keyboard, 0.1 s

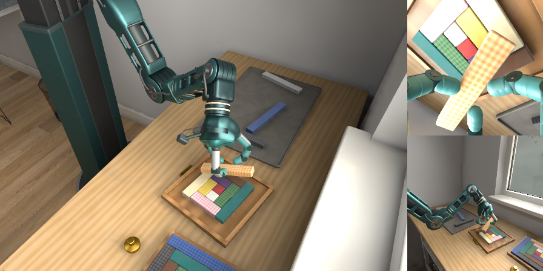R 63 631 519, 22 96 -19, 35 11 93, 34, tips 0 -27 136, 21 12 136, -21 12 136. Base. Camera 1473, 0 70 71, 100 0 0

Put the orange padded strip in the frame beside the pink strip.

> a16 f5 s19 i4 e4 j1 x15
